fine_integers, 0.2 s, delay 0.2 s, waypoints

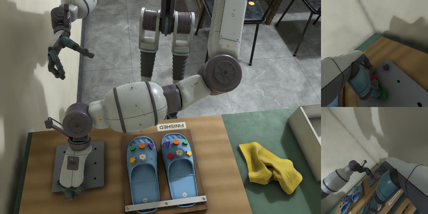R 333 -326 160, 54 81 -25, 84 -53 9, 119, tips 21 -14 152, 30 130 154, 6 130 155. L 746 -224 34, -2 0 -100, -100 -3 2, 12, tips 24 -35 134, 26 -81 136, 9 -54 93. Base. Camera 979 39 875, -56 -2 -83, -10 99 4
33347,-32645,16026,-18303,-10984,-14965,11900,2128,-1358,15191,2995,12961,15360,574,13028,15451,74627,-22409,3359,22460,-21705,-205,1201,2439,-3509,13356,2618,-8109,13574,890,-5391,9256,0,0,0

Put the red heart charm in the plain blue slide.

33344,-32676,15926,-18301,-10982,-14966,11900,2125,-1353,15192,2996,12955,15362,572,13023,15453,74714,-22416,3160,22552,-21694,-199,747,2439,-3809,13356,2621,-7598,13560,891,-5392,9268,14,16,8
